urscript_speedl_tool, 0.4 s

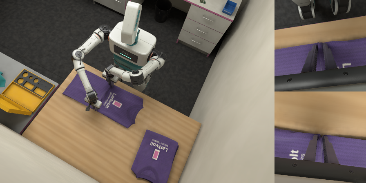R -215 1640 575, 0 100 0, -88 0 47, 18. L -99 1640 797, 0 100 0, 88 0 -47, 18. Base. Camera 2456, 7 91 41, 100 -8 0

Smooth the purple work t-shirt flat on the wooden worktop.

speedl(in_tool([-0.002, 0.001, 0.000, 0.01, 0.01, 0.00]), a=5) # right
rq_move(229) # right
speedl(in_tool([0.001, 0.000, 0.000, -0.01, -0.01, 0.00]), a=5) # left
rq_move(230) # left
set_base([0.000, 0.000, 0.000])
